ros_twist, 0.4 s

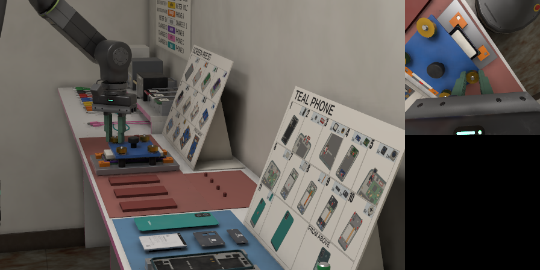R 475 94 66, 0 0 -100, -82 57 0, 25. Base. Camera 206 -1673 498, 27 93 -23, 96 -28 1

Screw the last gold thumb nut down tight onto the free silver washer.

twist: {linear: {x: 0.000, y: 0.000, z: 0.000}, angular: {x: 0.00, y: 0.00, z: -0.48}}
gripper: {position: 0.000}
cmd_vel: {linear: {x: 0.000, y: 0.000}, angular: {z: 0.000}}
